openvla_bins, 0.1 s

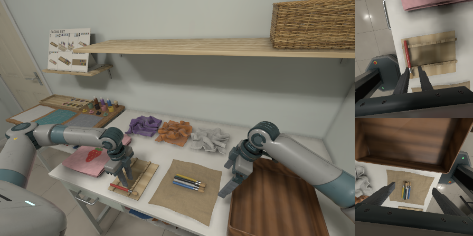R 188 240 658, -26 73 63, -37 53 -76, 128. L -233 294 781, 7 83 55, 37 -53 76, 29. Base. Camera 1533, -7 -84 -54

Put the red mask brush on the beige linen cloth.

128 128 128 128 128 128 255 123 134 131 128 128 128 57 128 128 128
